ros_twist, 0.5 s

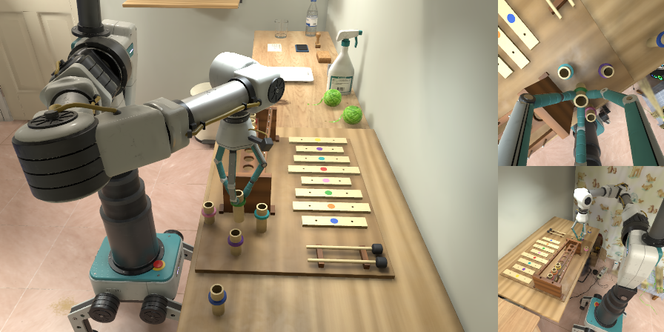R 388 -268 121, 1 0 -100, -93 -36 -1, 20, tips 0 -17 198, 14 8 199, -14 8 199. Base. Camera 433 -977 699, -2 82 -57, 100 3 0

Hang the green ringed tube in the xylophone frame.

twist: {linear: {x: 0.010, y: 0.108, z: 0.172}, angular: {x: -0.01, y: 0.01, z: 0.00}}
gripper: {position: 0.005}
thumb: {thumb_x: 0.000, thumb_y: 0.000, thumb_z: 0.000}
index: {index_x: 0.000, index_y: 0.000, index_z: 0.000}
middle: {middle_x: 0.000, middle_y: 0.000, middle_z: 0.000}
cmd_vel: {linear: {x: 0.000, y: 0.000}, angular: {z: 0.000}}
